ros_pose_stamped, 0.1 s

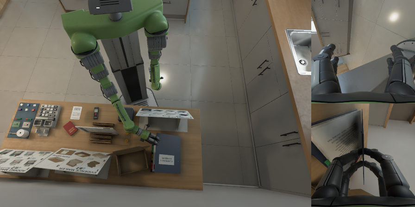R 587 28 894, 66 66 -38, 15 38 91, 0, tips 19 -5 145, 18 6 145, -18 6 145, -18 -6 146. L -102 225 698, -81 13 -57, 57 -2 -82, 126, tips 19 74 147, 18 -74 146, -18 -74 147, -18 74 147. Base. Camera 762 -50 2199, -34 12 -93, 34 94 0
right_pose: {position: {x: 0.5869, y: 0.0281, z: 0.8936}, orientation: {x: 0.254, y: 0.789, z: 0.497, w: 0.255}}
right_gripper: {position: 0.0000}
right_thumb: {thumb_x: 0.0186, thumb_y: -0.0055, thumb_z: 0.1449}
right_index: {index_x: 0.0184, index_y: 0.0063, index_z: 0.1453}
right_middle: {middle_x: -0.0184, middle_y: 0.0062, middle_z: 0.1453}
right_ring: {ring_x: -0.0184, ring_y: -0.0056, ring_z: 0.1460}
left_pose: {position: {x: -0.1020, y: 0.2251, z: 0.6982}, orientation: {x: -0.655, y: -0.598, z: 0.288, w: 0.361}}
left_gripper: {position: 0.1261}
left_thumb: {thumb_x: 0.0185, thumb_y: 0.0744, thumb_z: 0.1469}
left_index: {index_x: 0.0184, index_y: -0.0743, index_z: 0.1462}
left_middle: {middle_x: -0.0184, middle_y: -0.0740, middle_z: 0.1470}
left_ring: {ring_x: -0.0184, ring_y: 0.0739, ring_z: 0.1468}
base: {forward: 0.0000, left: 0.0000, turn_left: 0.000}

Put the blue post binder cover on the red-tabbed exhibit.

right_pose: {position: {x: 0.5834, y: 0.0196, z: 0.8695}, orientation: {x: 0.279, y: 0.799, z: 0.477, w: 0.237}}
right_thumb: {thumb_x: 0.0186, thumb_y: 0.0202, thumb_z: 0.1285}
right_index: {index_x: 0.0184, index_y: -0.0357, index_z: 0.1083}
right_middle: {middle_x: -0.0184, middle_y: -0.0358, middle_z: 0.1103}
right_ring: {ring_x: -0.0184, ring_y: 0.0358, ring_z: 0.1147}
left_pose: {position: {x: -0.1022, y: 0.2251, z: 0.6981}, orientation: {x: -0.654, y: -0.598, z: 0.289, w: 0.362}}
left_thumb: {thumb_x: 0.0185, thumb_y: 0.0742, thumb_z: 0.1469}
left_middle: {middle_x: -0.0184, middle_y: -0.0739, middle_z: 0.1470}
left_ring: {ring_x: -0.0184, ring_y: 0.0738, ring_z: 0.1469}
base: {forward: 0.0001, left: 0.0000, turn_left: 0.000}
